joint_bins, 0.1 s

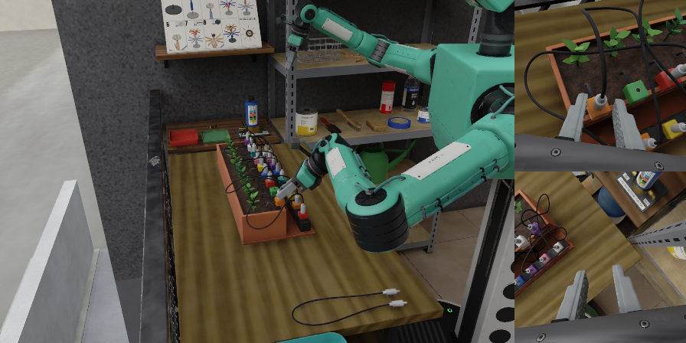R joints 79 70 -51 97 76 -105 32, 589 -524 1204, 29 -11 -95, -21 -98 5, 30. L joints 72 36 -91 121 27 -76 80, 584 72 964, 69 -14 -71, -21 -98 0, 30. Torso joints 684. Base. Camera 535 1141 1569, 10 -89 -45, -99 -10 -2

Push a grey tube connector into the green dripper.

128 128 128 128 128 128 128 69 132 129 132 130 145 124 125 93 128 128 128 128
